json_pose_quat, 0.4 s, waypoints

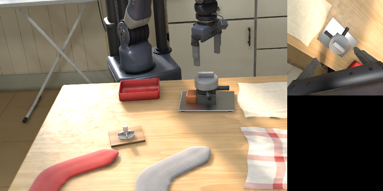R 542 149 172, -1 -1 -100, 56 -83 0, 110. Camera 1957 -383 840, -86 18 -47, 25 96 -9
{"arm": {"position": [0.542, 0.149, 0.172], "rotation": [0.004, 0.956, 0.293, -0.005], "gripper": 0.110}}

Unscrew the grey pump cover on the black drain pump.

{"arm": {"position": [0.544, 0.153, 0.167], "rotation": [-0.001, 0.961, 0.276, -0.003]}}
